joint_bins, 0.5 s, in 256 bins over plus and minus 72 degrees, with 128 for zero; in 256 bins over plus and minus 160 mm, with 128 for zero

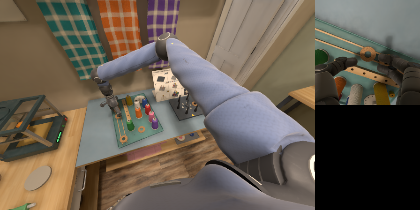R joints 95 5 -114 83 -68 7 146, 778 126 67, -1 -1 -100, 92 40 -1, 51, tips 0 -37 161, 15 36 163, -15 36 163. Torso joints 778. Base. Camera 135 -26 763, 65 -21 -73, -31 -95 0

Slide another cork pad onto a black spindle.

126 127 128 127 129 127 127 85 128 128 128 128 128 128 128 128 128 128 128 128 128
